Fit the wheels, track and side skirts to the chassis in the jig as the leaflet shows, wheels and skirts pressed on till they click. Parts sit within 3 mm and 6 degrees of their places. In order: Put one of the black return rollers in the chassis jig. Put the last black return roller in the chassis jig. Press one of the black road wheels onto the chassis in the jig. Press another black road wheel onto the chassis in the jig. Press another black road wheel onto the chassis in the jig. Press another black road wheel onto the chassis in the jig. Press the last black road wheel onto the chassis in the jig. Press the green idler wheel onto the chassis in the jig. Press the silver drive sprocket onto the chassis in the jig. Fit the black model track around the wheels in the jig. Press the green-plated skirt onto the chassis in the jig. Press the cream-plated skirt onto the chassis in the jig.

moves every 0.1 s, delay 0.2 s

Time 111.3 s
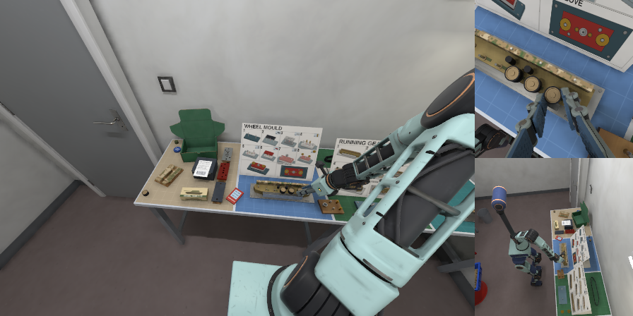C545 R582665359474590535580500560027e583524299 E506546

R500507500
R500509500
R500510500
hold
hold
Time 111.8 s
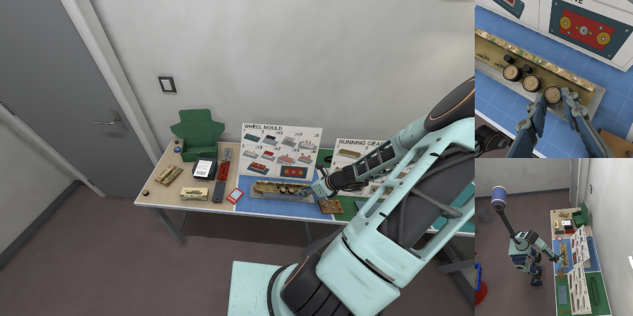C545 R582667359474590536580499560027e586526299 E506546

R500504501
R500500501
R500499501
hold
hold
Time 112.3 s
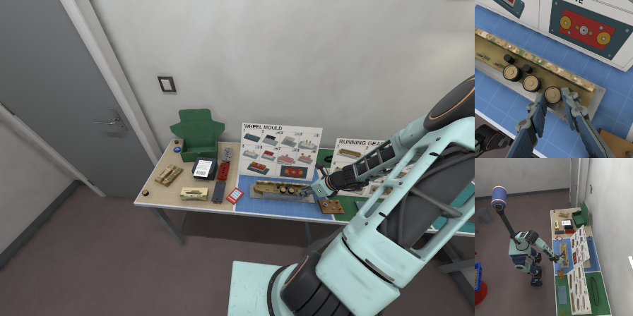C545 R582667358474590535580499560027e585525299 E506546

R500499500500500500510
R500499500500500500508e496499502
hold
hold
hold
